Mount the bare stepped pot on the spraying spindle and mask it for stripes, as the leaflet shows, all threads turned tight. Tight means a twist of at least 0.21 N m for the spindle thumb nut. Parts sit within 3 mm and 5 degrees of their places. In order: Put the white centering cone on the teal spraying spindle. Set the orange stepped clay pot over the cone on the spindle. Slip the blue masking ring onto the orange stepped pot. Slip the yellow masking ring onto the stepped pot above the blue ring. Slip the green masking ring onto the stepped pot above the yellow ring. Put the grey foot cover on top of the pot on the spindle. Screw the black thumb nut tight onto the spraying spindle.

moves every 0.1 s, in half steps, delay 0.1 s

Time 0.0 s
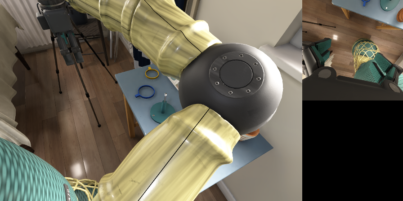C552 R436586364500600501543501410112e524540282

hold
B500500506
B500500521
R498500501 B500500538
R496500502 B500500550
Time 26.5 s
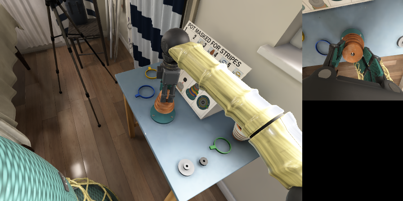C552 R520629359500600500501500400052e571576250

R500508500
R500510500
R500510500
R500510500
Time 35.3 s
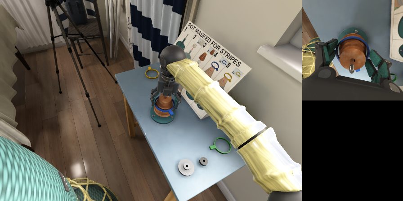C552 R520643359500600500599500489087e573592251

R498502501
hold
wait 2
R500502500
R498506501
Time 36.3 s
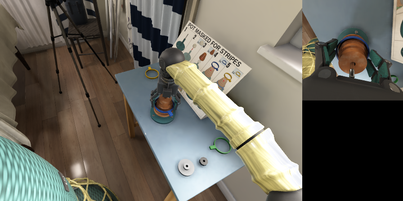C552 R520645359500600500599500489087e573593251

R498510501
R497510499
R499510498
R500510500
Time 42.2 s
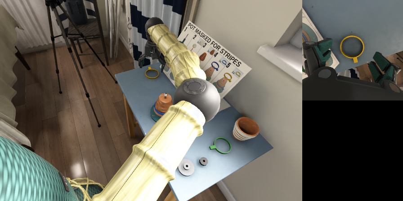C552 R507651429500600500403500525107e531582311

R500524500
R500536500
R499542498
R499534498
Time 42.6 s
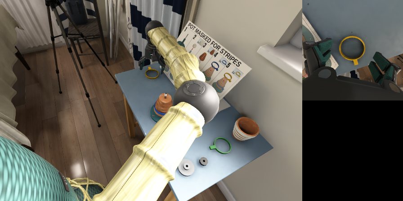C552 R507657429500600500403500525107e531586311

R502520499
hold
R500502500
R500500500500500500461
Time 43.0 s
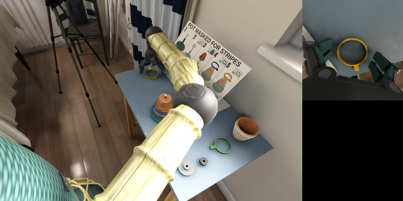C552 R507661428500600500403500525108e531587311

hold
hold
hold
hold
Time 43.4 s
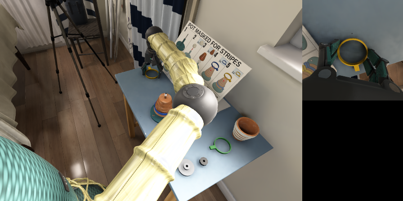C552 R507661428500600500403500525078e531588311

hold
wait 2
R498492501
R499482498
R501456493500498500500
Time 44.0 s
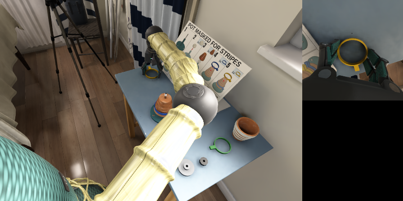C552 R507660428500600500403500525078e531587311

R503434488501490502500
R504424474501464502500
R506430460500438500500
R508440455500426500500
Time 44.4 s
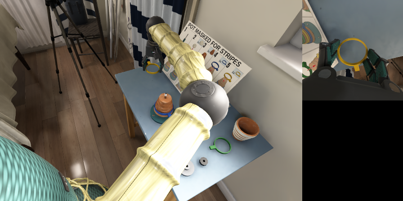C552 R508646424500600501400500506078e534580307

R508456455498422501500
R508464455498422501500
R508470450498422501500e536496459
R510472445498422501500e539502456
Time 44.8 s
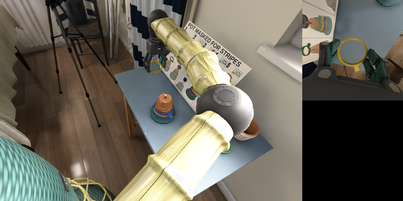C552 R510636412500600501418501443078e544575296

R510476445499420503500
R509476448499422503500
R508478446500422500500
R508478446500422500500
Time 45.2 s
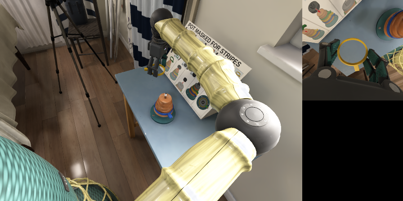C552 R512631402500600501458501409078e551575288

R508478446498422501500
R508476446498422501500
R508476446498422501500
R510476445498422501500
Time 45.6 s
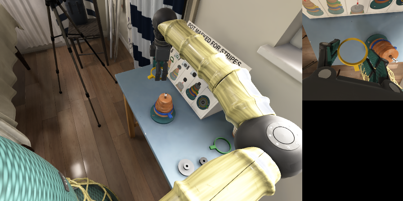C552 R514626390500600501517501401078e558574278

R510478445498422501500
R508480446498422501500e526512455
R508480446498422501500
R509482443498422501500
